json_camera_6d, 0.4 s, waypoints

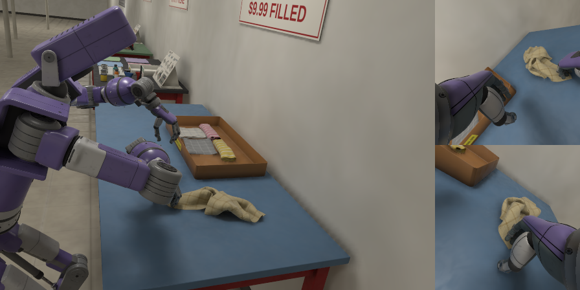R -196 201 1258, -17 92 36, 98 11 18, 48, tips 15 16 124, 21 79 126, 4 78 125, -13 78 122. L -211 -24 1393, -12 92 37, -99 -12 -3, 35, tips 15 -22 124, 21 -72 125, 4 -72 126, -12 -73 122. Base. Camera 694, 12 -92 -37
{"right": {"position": [-0.196, 0.201, 1.258], "rotation": [-0.126, -0.384, 0.915, 0.978, 0.107, 0.179], "gripper": 0.048, "thumb": [0.015, 0.016, 0.124], "index": [0.021, 0.079, 0.126], "middle": [0.004, 0.078, 0.125], "ring": [-0.013, 0.078, 0.122]}, "left": {"position": [-0.211, -0.024, 1.393], "rotation": [-0.014, 0.375, -0.927, -0.992, -0.120, -0.033], "gripper": 0.035, "thumb": [0.015, -0.022, 0.124], "index": [0.021, -0.072, 0.125], "middle": [0.004, -0.072, 0.126], "ring": [-0.012, -0.073, 0.122]}, "base": [0.000, 0.000, 0.000]}

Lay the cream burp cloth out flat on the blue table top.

{"right": {"position": [-0.200, 0.204, 1.257], "rotation": [-0.126, -0.385, 0.914, 0.976, 0.115, 0.183], "gripper": 0.047, "thumb": [0.015, 0.016, 0.124], "index": [0.021, 0.078, 0.126], "middle": [0.004, 0.078, 0.126], "ring": [-0.013, 0.078, 0.122]}, "left": {"position": [-0.212, -0.025, 1.392], "rotation": [-0.014, 0.375, -0.927, -0.992, -0.120, -0.033], "gripper": 0.035, "thumb": [0.015, -0.021, 0.124], "index": [0.021, -0.072, 0.125], "middle": [0.004, -0.071, 0.125], "ring": [-0.013, -0.072, 0.122]}, "base": [-0.104, -0.013, -0.002]}
